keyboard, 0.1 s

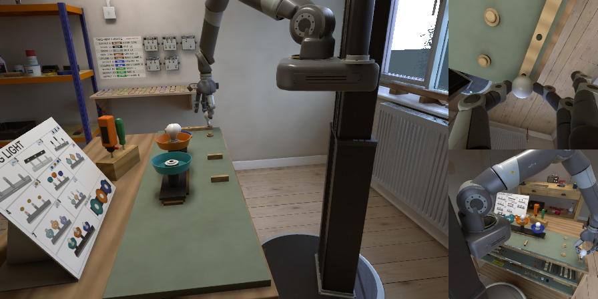R -98 369 1517, 0 100 0, -40 0 92, 39, tips 0 -33 176, 30 101 174, 0 28 178, -30 102 173. Base. Camera 476, -1 35 94, 100 3 0

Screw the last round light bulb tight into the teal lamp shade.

> a2 r12 s19 q7 x15
